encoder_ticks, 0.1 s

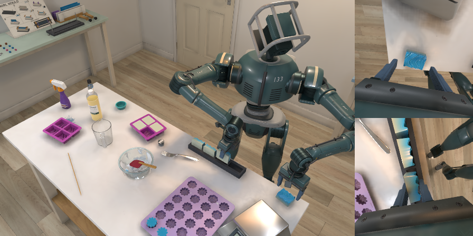R joints 107 25 -118 111 -80 75 11, 379 -108 981, -7 -16 -99, -93 36 1, 28. L joints 83 42 -89 93 85 -87 -159, 492 201 978, -1 0 -100, -51 -86 1, 84. Torso joints 458. Base. Camera 1369 39 2053, -71 -27 -65, -34 94 -2
3262,2329,707,3311,1139,2905,2174,28,2993,2528,1040,3111,3017,1054,238,84,458,0,0,2048

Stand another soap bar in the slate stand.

3260,2330,705,3310,1136,2903,2173,23,2977,2524,1035,3106,3004,1069,237,84,458,0,0,2048
